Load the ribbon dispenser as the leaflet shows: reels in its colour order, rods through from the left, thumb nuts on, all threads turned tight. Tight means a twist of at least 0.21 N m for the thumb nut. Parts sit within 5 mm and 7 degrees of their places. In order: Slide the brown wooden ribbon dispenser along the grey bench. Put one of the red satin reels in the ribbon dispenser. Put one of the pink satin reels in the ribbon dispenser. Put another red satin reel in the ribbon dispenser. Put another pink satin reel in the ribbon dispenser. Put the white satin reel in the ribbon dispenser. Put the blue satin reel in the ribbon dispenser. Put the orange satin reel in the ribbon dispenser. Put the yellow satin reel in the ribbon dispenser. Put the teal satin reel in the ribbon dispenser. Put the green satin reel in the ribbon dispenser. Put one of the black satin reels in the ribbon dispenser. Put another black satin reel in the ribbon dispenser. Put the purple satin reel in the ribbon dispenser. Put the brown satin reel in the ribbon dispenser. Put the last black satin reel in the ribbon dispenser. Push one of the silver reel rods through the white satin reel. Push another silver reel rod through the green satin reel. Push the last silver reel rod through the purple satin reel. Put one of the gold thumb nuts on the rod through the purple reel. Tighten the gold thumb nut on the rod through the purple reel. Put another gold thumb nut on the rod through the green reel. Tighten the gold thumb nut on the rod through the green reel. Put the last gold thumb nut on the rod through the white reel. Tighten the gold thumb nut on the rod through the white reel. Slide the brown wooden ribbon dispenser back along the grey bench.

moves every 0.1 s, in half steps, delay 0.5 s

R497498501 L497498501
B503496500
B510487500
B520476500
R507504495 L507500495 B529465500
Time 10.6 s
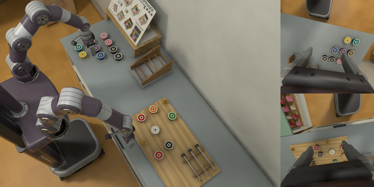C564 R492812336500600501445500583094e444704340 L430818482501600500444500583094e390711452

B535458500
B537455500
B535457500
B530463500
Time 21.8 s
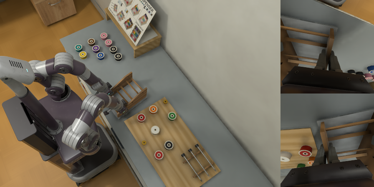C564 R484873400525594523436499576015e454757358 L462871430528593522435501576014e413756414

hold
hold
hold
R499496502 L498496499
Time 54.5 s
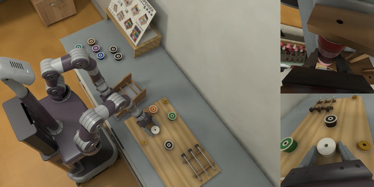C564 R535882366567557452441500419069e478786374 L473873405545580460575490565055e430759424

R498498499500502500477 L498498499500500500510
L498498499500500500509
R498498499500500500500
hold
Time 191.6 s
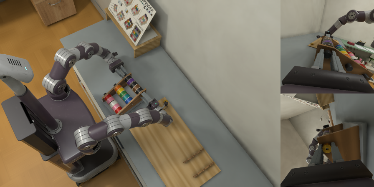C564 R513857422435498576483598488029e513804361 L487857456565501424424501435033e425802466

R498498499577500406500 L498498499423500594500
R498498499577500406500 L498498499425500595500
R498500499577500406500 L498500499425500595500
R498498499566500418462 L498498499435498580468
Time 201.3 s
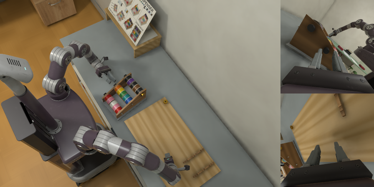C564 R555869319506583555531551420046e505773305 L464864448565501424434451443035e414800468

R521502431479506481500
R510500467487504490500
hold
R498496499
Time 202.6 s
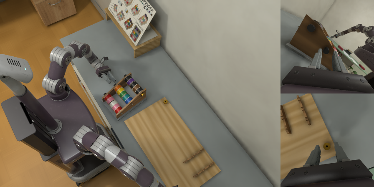C564 R572874273547587516532500405046e500779293 L464863448565501424434451443035e414800468

R503514506 L507504488458500550500
R505524507 L512506484448500562500
R507528508 L512506484450500563500
R503528506 L511504481450500563500
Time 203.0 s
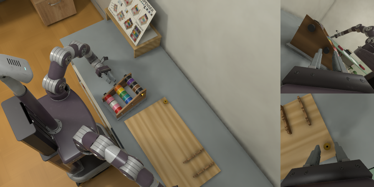C564 R572874273547587516532500405046e500779293 L464864448565501424434451443035e414800468

R501526503 L513500482448500562500
R499520502 L511498485448500562500
R499512502500500500460 L507498488450500563500
R497504501500500500460 L505498491449498565500
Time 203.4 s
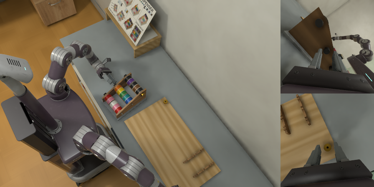C564 R573877274547587516533500405043e501781293 L466865446565500424452422459035e416801469

R497500501500500500471 L503500495452498560465
L499500497469500538500
L498498499
hold
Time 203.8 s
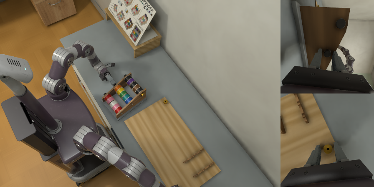C564 R574883275547587516533500405043e502786293 L469865443565500424493400494035e420800469

hold
hold
R496490502
R492480509502500501500
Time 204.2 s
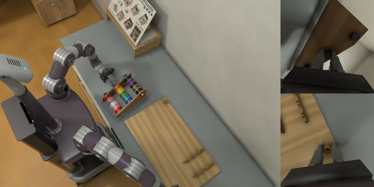C564 R574883275547587516533500405029e503787293 L470865441566500424531409526023e422799469

R480466535511496504500
R465460565520494509500
R448462599530490515500
R433466625537488519500
R425470639543488522500
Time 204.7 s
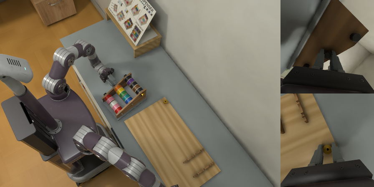C564 R574883275547587516533500405029e503786293 L470865441565500424532409527023e422799469

R424474641543488525500
R422478640542488527500
R422480640542490527500
R422486640541492528500
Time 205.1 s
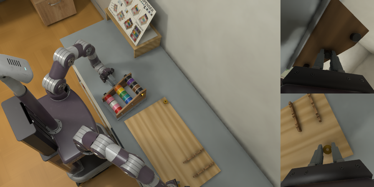C564 R567876287541587529535514407029e501777296 L470865441566500424532409527023e422799469

R422490640540494530500
R422496640539494532500
R424498641538496534500
R425500639540498535500
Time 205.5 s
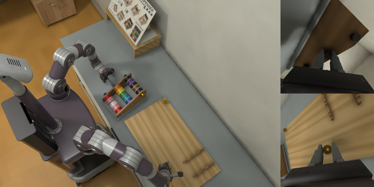C564 R551871316523580555537545419029e499770302 L470865441566500424531409527023e422799469

R425498639539500536500
R427492638539500536500
R429488635537498535500
R431484631537498535500
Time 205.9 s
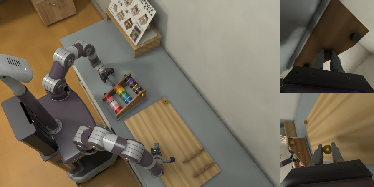C564 R535869344505566575527572436029e501770310 L470865441565500424531409527023e422799469

R437480621532498532500
R451482594527500525500
R467486562518500517500
R483492529511500509500
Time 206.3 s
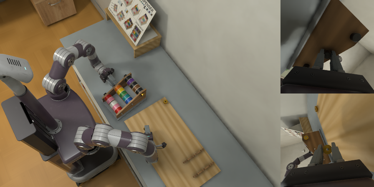C564 R519869372490543589506590457029e507777322 L470865441565500424531409527023e422799469

Re512504511
hold
R498498499500500500500
hold
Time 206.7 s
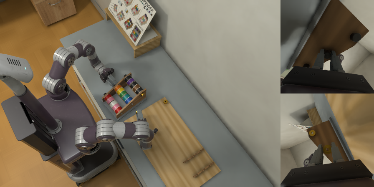C564 R507865397481520596485596477029e509786339 L470865441565500424532409527023e422799469

R495498504
R493498508
R490498513
R488500516
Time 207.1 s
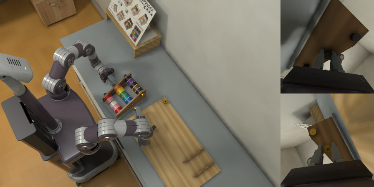C564 R505865400480515597481596481029e510788342 L470865441565500424531409527023e422799469

R487500518
R489498515500502500500
R489498512
R491498508
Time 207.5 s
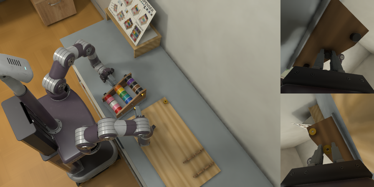C564 R504865401480515597481596481029e510787343 L470865441566500424531409527023e422799469

R491498508
R491498508
R492498507
R495498504 L498500499505500496500
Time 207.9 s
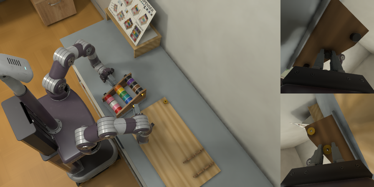C564 R502865405481515597481596481029e509788346 L470865441565500424531409527023e422799469

L498500499528500468500
L498500499553500436500
L498500499565502420500
R497498501 L499500497568502417500
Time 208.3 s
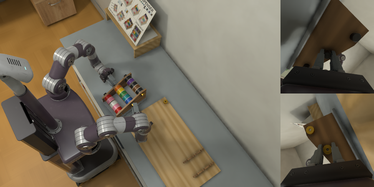C564 R500865407481515597481596481029e508787348 L470865441565500424531409527023e422799469

L499500497568500417500
L499500497568500417500
L499502497568500417500
L499502497569500415500
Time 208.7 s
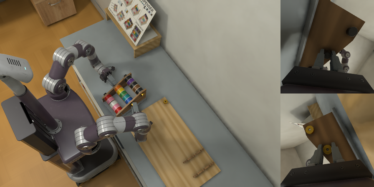C564 R500865407481515597481596481029e508787349 L470865441566500425510401508023e421799468

L499502497569500415500
L499502497564500421500
L499502497542500450500
hold
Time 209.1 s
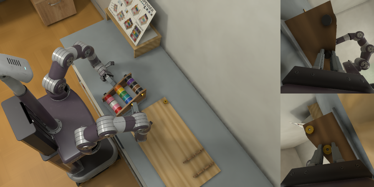C564 R500865407481515597481596481029e508787349 L470865441565500424455420461023e420800466

hold
hold
R497498501500500500510
R497498501500500500509
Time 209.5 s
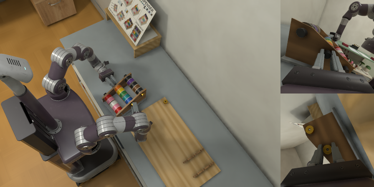C564 R500865407481515597481596481029e508787349 L470865441565500424425484435023e419802464

hold
hold
R498500499501494503500
R498500499500482507500
